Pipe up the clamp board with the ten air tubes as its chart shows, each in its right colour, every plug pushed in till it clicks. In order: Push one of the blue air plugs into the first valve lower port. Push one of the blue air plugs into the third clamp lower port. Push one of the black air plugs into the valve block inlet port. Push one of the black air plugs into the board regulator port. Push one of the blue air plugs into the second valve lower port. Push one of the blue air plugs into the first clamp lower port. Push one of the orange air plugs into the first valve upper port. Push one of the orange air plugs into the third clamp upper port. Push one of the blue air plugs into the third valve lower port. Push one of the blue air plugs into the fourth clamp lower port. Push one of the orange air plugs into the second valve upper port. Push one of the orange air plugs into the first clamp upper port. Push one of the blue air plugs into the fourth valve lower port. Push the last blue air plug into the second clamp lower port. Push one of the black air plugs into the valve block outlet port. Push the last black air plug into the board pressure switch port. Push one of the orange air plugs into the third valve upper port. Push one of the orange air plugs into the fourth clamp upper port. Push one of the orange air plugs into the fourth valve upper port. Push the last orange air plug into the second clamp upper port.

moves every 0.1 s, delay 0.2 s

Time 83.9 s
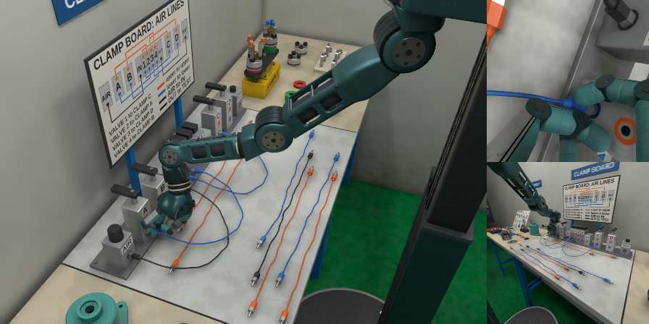C540 R441737454450584479419464547024t500529605i514508633m487508633e517660470

R490497504
R494497502t500500498
R499497500t500499497
R502498499
R503498499
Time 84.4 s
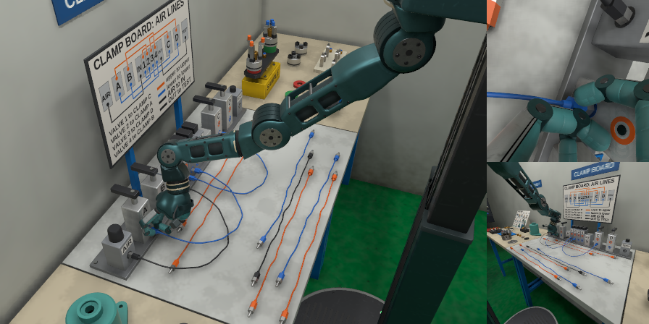C540 R440737454450584479420463547024t500529605i514508633m487508633e515658470

R504498499
hold
hold
Rt500501502
Ri492495494m508495494
R504497500t500501500i497498498m503498498
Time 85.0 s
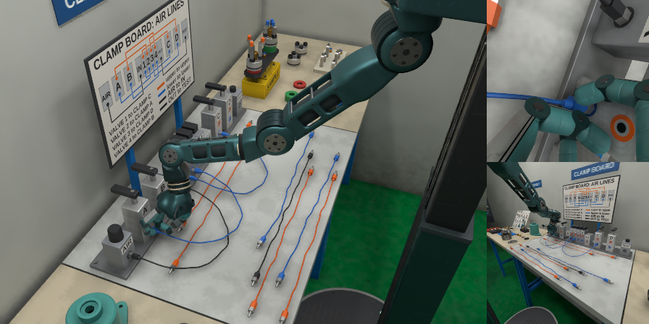C540 R440737454449584479420463547023t500528603i514508634m487508634e519662470

R506494500t500499499i501500500m499500500
R510489502501498501500t500498499
R514484504502495503500t500497500i501501499m499501499
R516484507503490504500t500489510i504502500m497502500
R516487509505485505500t500471522i510506501m491505501
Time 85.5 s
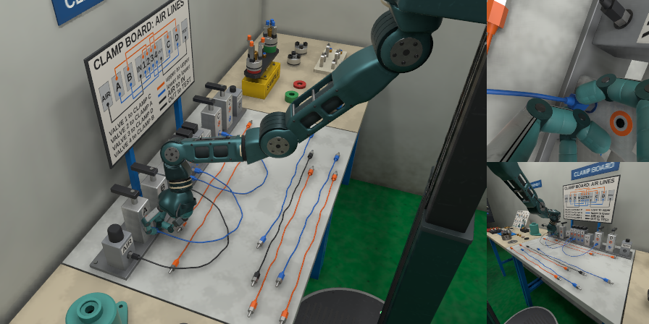C540 R442734454449584479419463546025t500528604i515509634m485509635e522665470

R514491510506483506500t500462526i510506502m490506502
R512494510506483506500t500469519i507504502m493504501
R511496510506483505500t500478511i502501501m498501501
R511497510506483505500t500487506i498499501m501499501
R510499510506483506500i497498500m503498500
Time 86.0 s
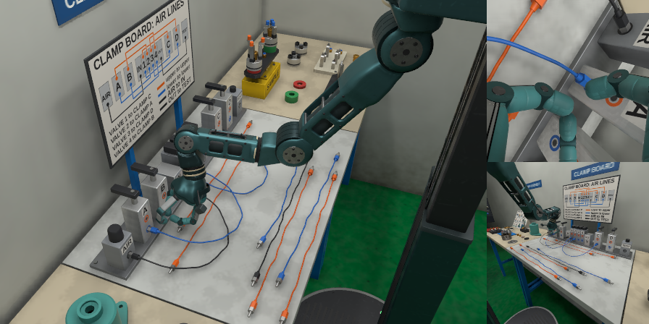C540 R450728459447581473415452521026t500492630i524514636m476514636e531672471

R509500511506483506500i496498500m504498500
R508502511506484505500t500498501i496498500m504498500
R507502510505484505500
R507503510505483505500
R506503510506483506500
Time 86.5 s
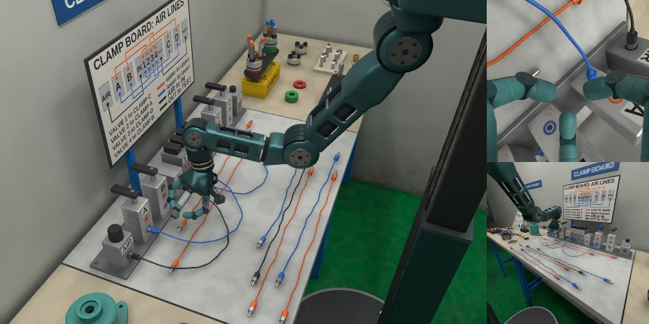C540 R455727464449579465419442489030t500479636i521512636m479512636e535675472

R504504509506483506500
R503505509506483506500
R502507509506483505500
R501508508506484505500
R498509506504487504500
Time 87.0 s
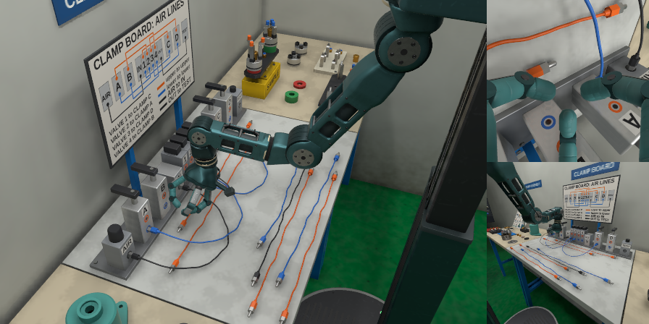C540 R458729469453577457434437459028t500478637i520511636m481511636e538676474

R497510504503491503500
R497506502502495502500
R499502501
hold
R500500500
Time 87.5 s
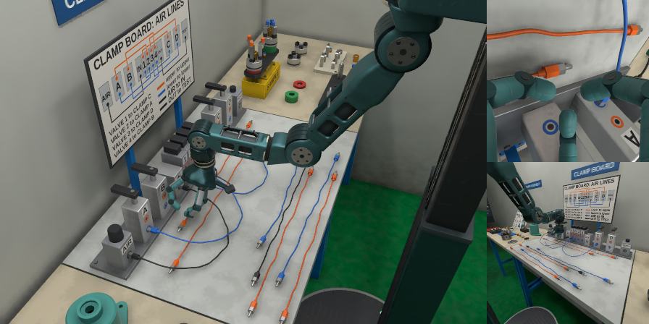C540 R458734471458578453448437442028t500478637i520511636m481511636e537676475

Rt500506504
Rt500507507
Rt500512501
Rt500519490
Rt500519489
Rt500518488
